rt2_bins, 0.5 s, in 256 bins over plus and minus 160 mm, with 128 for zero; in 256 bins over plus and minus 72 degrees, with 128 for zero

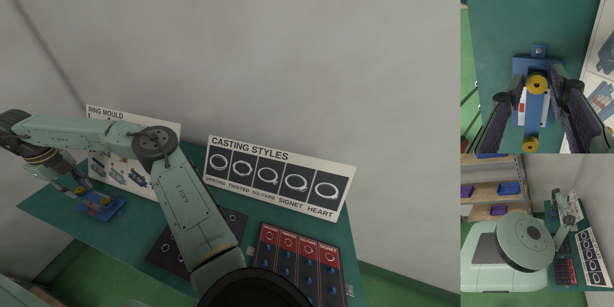R 365 632 878, 0 0 -100, 100 9 0, 34. Base. Head 20 42. Camera 235 29 1334, 70 25 -67, 34 -94 0

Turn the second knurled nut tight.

0 128 128 128 128 128 229 183 128 128 128 128 128
